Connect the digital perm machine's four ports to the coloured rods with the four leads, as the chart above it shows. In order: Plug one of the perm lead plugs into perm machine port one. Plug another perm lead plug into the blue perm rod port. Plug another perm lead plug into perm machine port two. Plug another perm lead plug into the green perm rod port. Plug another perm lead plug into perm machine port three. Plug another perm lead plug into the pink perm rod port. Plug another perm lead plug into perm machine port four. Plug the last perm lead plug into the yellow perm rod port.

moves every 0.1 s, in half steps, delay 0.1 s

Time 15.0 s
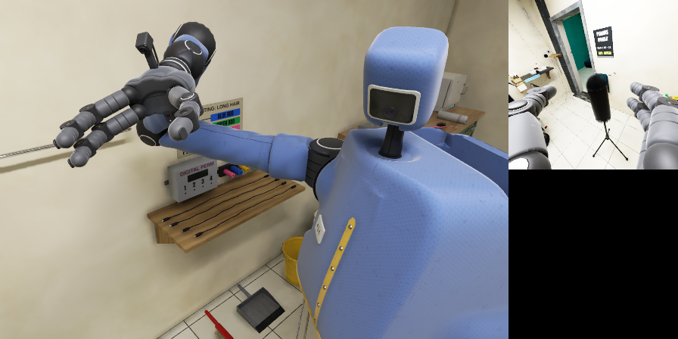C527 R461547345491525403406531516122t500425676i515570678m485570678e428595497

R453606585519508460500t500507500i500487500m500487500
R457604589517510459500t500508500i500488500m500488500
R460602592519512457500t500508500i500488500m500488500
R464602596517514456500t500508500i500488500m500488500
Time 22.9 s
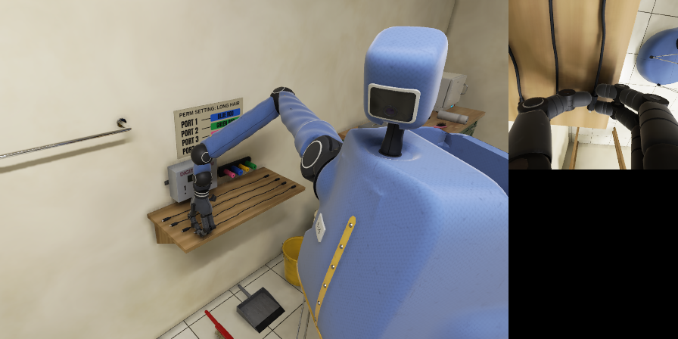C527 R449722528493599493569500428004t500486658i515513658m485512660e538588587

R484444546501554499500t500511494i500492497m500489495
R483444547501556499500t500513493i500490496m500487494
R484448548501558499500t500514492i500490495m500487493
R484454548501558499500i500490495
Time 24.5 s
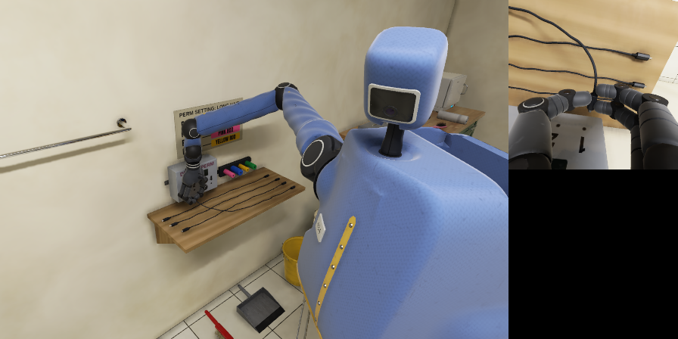C527 R437707564496600503435500424004t500486658i515513659m485512660e539586587

R490500510
R496498504
hold
hold
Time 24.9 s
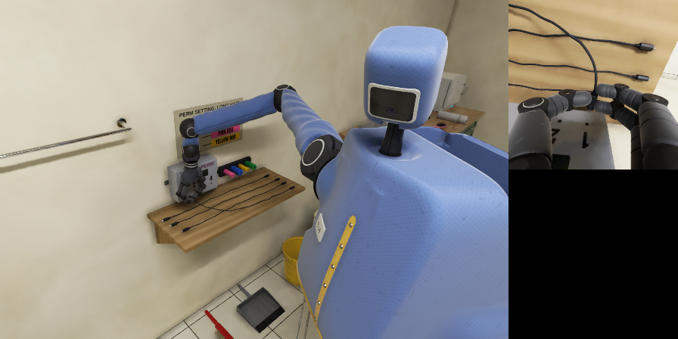C527 R435708566496600503434500425004t500486658i515513659m485512661e538588587

hold
hold
R493496510500496500500
R484498520500492500500
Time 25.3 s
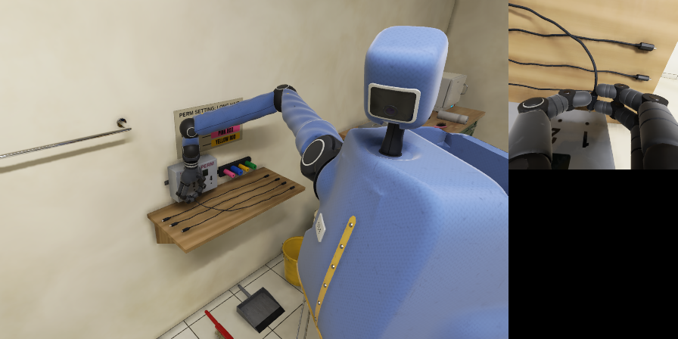C527 R435708567496600504435500424004t500486658i515513659m485512661e538588587

R482498522500492500500
R486498520500494500500
R490496513
R493496507
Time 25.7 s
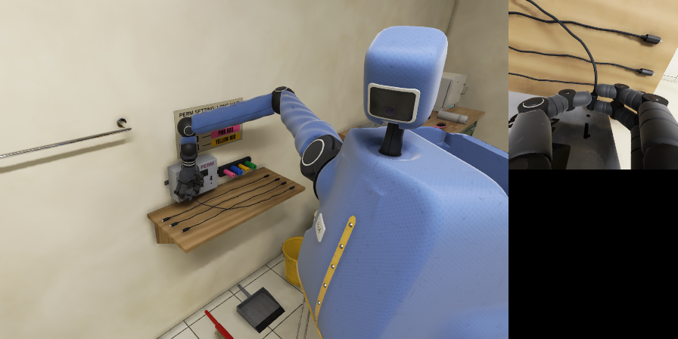C527 R431708572496600503439500421004t500486658i515513659m485512661e536590587

R494496506
R493496507
R493496507t500511494i500492496m500489494
R492496509t500513493i500491496m500488494
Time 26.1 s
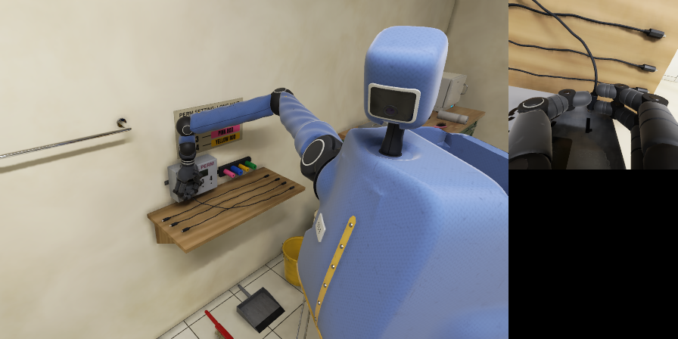C527 R429708573496600503439500421004t500486658i515513659m485512661e535592587

R490496510t500514492i500490495m500487493
R489496512t500515491i500489494m500486492
R490496510
hold
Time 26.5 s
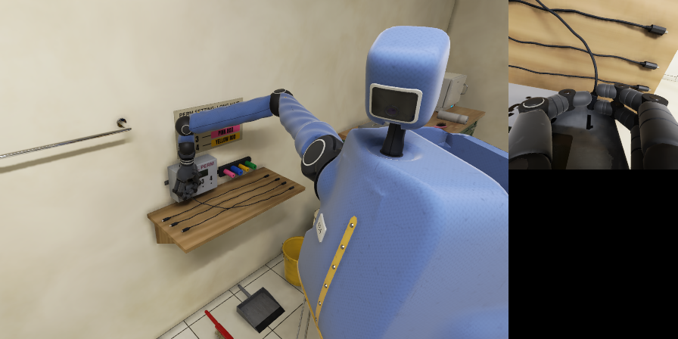C527 R428708574495600504439500421004t500486659i515513659m485512661e535592587

hold
R499496501
R503496497
R504496496
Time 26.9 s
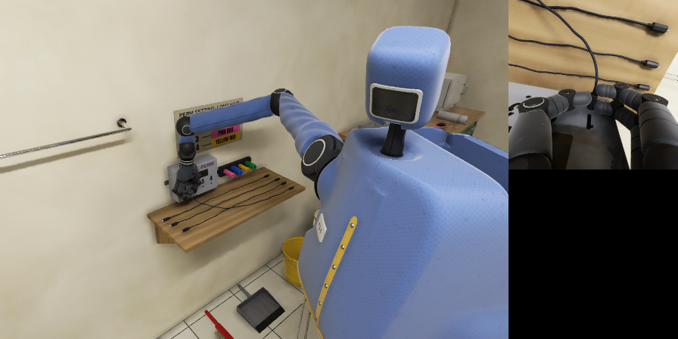C527 R428708574495600504439500421004t500486658i515513659m485512661e535592587

R506496494
hold
Rt500513492i500490495m500487493
Rt500514491
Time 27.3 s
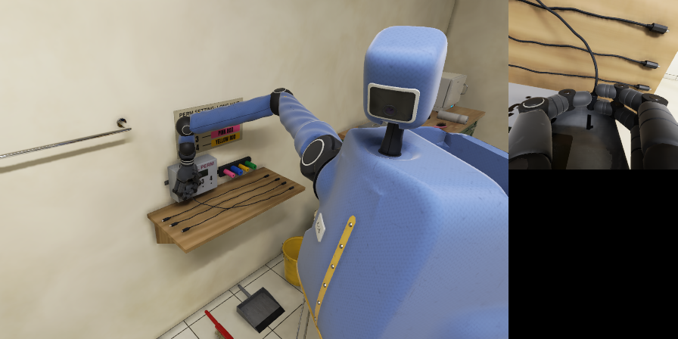C527 R428708574495600504439500421004t500486659i515513659m485512660e535591587

Rt500515491i500489495m500486493
hold
Rt500510494i500494497m500492495
Rt500500498i500502499m500501498
Rt500493499i500507500m500508499
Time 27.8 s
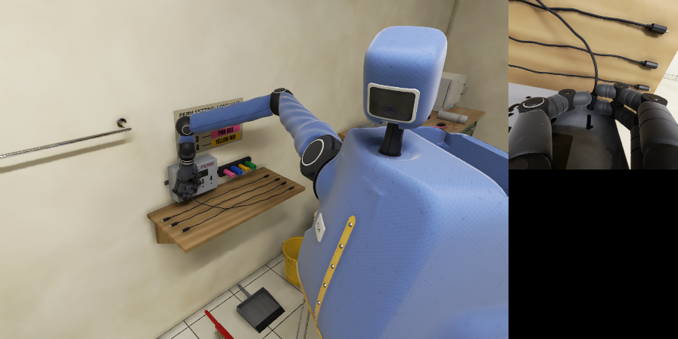C527 R428708574495600504439500421005t500485659i515513660m485512661e535591587

Rt500492500i500508500m500509499
Rt500492501i500507501m500509500
Rt500497501i500503501m500504501
Rm500501500
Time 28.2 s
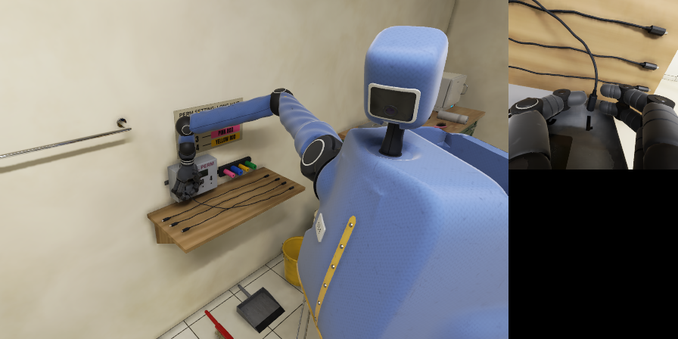C527 R429708573496600503439500421021t500477659i515521660m485522660e535592587

R503494497m500499500
R507476493m500499500
R514458491
R535444495503506503500
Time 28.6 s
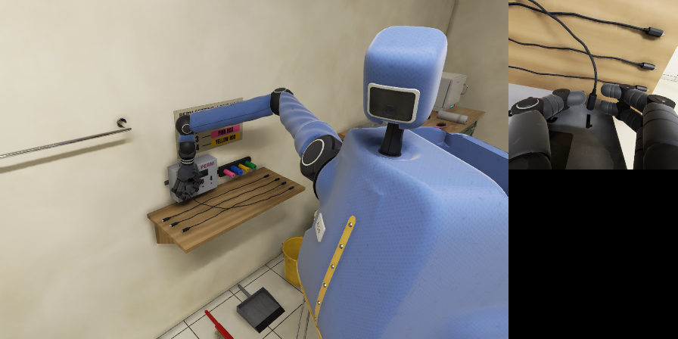C527 R430704573496600503439500421021t500478659i515521660m485521660e537589587

R557446501506512506500
R580460518507522510500
R594480535510528512500
R607490547513534515500e596402484
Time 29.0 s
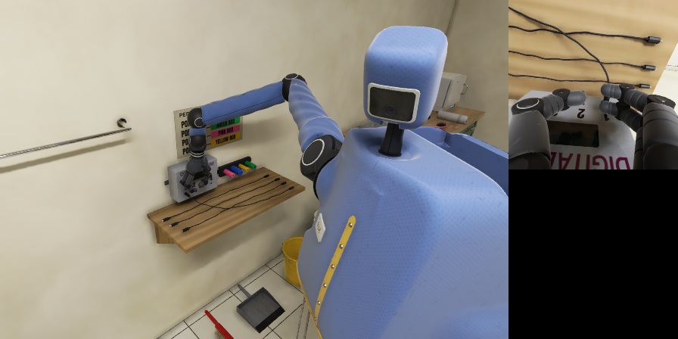C527 R445696577490599511428500431020t500478659i515521660m485521660e552570586

R617492551515538517500e598410478
R622490552515540517500e597418474
R623490554515540517500e594428471
R622492552513540515500
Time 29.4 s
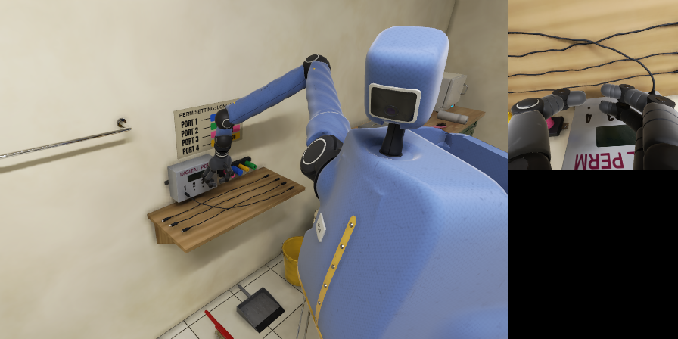C527 R469695588484596525411497454020t500478659i515521660m485521660e572552581

R623494554513540512500
R623496554512540511500
R620500554510540510500
R622504555509540508500
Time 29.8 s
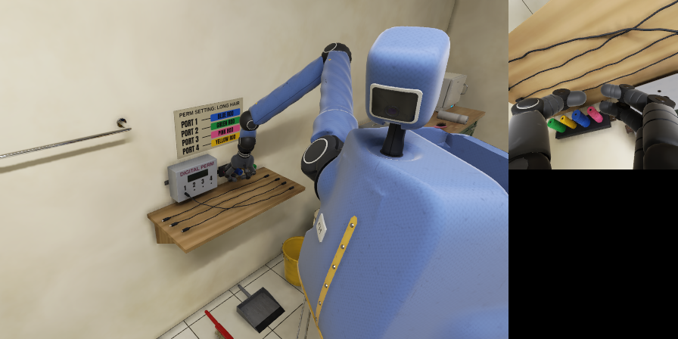C527 R495695601485591538402492482020t500478659i515521660m485521660e588541574

R620506554506540506500e552484480
R617506551504540504500e543492483
R617508554503542503500e536492485
R616512555501542501500e528496488
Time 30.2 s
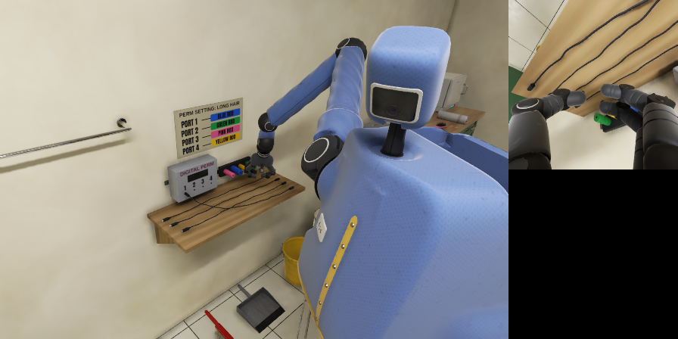C527 R520697612494590544401488511020t500478659i515521660m485521660e599537569

R616514555499542501500e524500492
R614516554497542500500e517504497
R616516555496542499500e514508500
R610514553496540499500e513514501
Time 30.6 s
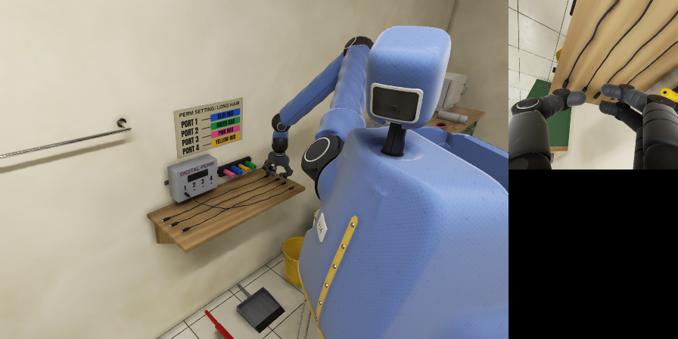C527 R545701625506591542410487541020t500478659i515521660m485521660e605536566

R604512550497538497500e513516504
R584510539499530499500e504518507
R562508528499522499500e502516507
R537502516499514499500e497514509
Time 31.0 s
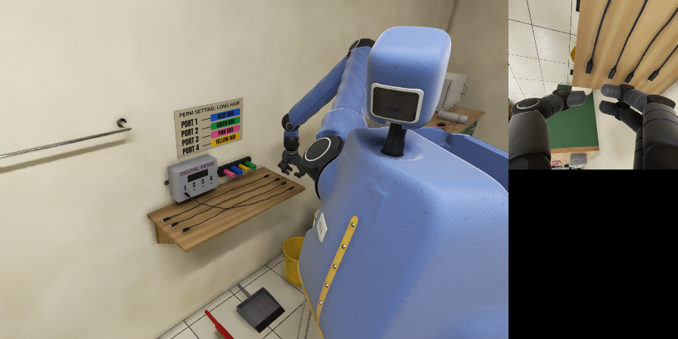C527 R564704634516592537421489561020t500478659i515521660m485521660e608538566

hold
hold
R497498497
hold
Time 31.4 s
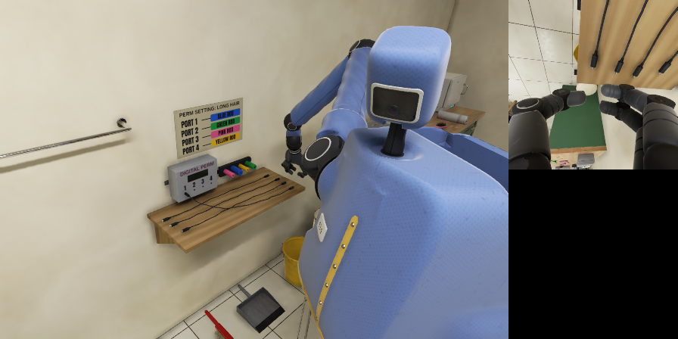C527 R566704635517592536423489563020t500478659i515521660m485521660e608538566

hold
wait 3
R494498497
hold
hold
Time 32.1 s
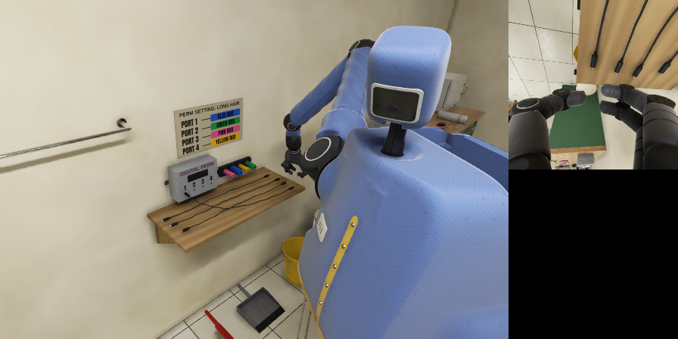C527 R565705635517592536423489563020t500478659i515521660m485521660e608538566

R497498497
R493512493492500503500
R486530492482500508500
R480548489472502512500
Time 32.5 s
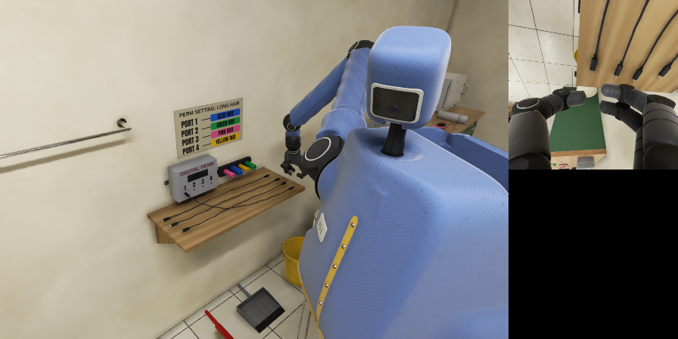C527 R564708634515594531423492563020t500478659i515521660m485521660e608541567

R476558488466502512500
R477558486471500511500
R481550491478500509500
R491542492487502505500
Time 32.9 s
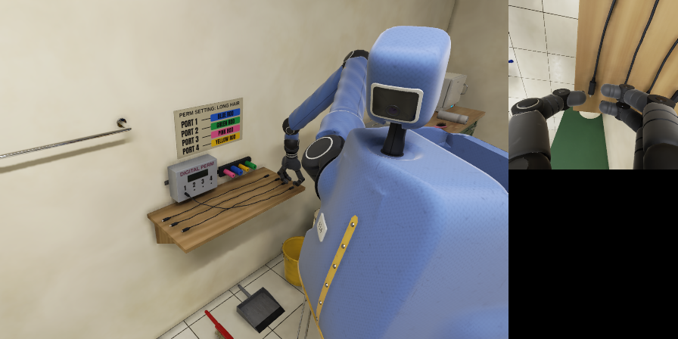C527 R559721631508599510424499565020t500478659i515521660m485521660e606550573

R498536493496502502500
R501528493499502501500
R504518496
R503506497501502501500
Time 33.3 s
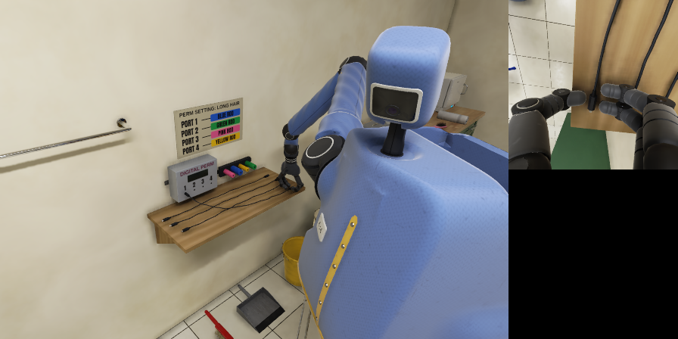C527 R560727631507599508425500566020t500478659i515520660m485521660e604555575

hold
hold
hold
R501496499
R501494501
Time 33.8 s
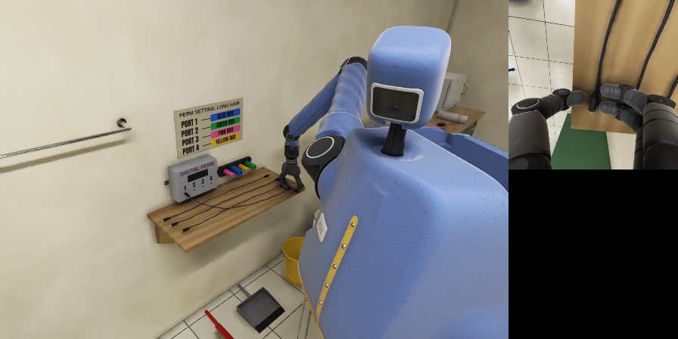C527 R560728631506599508425499566020t500478659i515520659m485521660e605555574

R501496501i500501501
R500500500
hold
R500502497t500504500i500496500m500496500
